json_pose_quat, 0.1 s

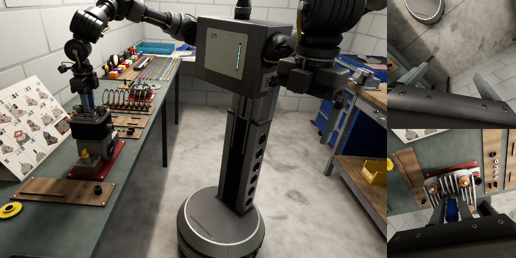R 628 -194 1061, 0 0 -100, -70 -71 0, 30. L 440 486 1226, 0 0 -100, 0 100 0, 110. Base. Camera 878 670 1442, -58 -65 -49, -76 65 5
{"right": {"position": [0.628, -0.194, 1.061], "rotation": [0.001, -0.925, 0.379, 0.001], "gripper": 0.030}, "left": {"position": [0.440, 0.486, 1.226], "rotation": [0.000, 0.000, -1.000, 0.000], "gripper": 0.110}, "base": [0.000, 0.000, 0.000]}

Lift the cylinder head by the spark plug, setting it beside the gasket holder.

{"right": {"position": [0.627, -0.195, 1.062], "gripper": 0.024}}
